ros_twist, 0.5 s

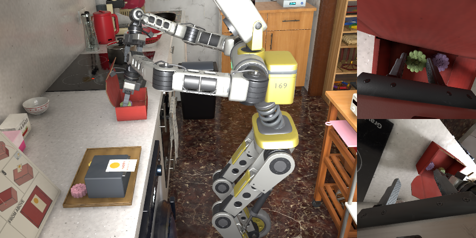R 566 -225 174, 13 38 -92, -79 59 13, 76. L 567 -20 46, 31 5 -95, 14 -99 0, 44. Base. Camera 174 1309 684, 11 -88 -47, -99 -10 -5

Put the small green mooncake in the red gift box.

right_twist: {linear: {x: 0.000, y: 0.000, z: 0.000}, angular: {x: 0.00, y: 0.00, z: 0.00}}
right_gripper: {position: 0.076}
left_twist: {linear: {x: 0.007, y: 0.001, z: -0.045}, angular: {x: 0.00, y: 0.00, z: 0.00}}
left_gripper: {position: 0.040}
cmd_vel: {linear: {x: 0.000, y: 0.000}, angular: {z: 0.000}}
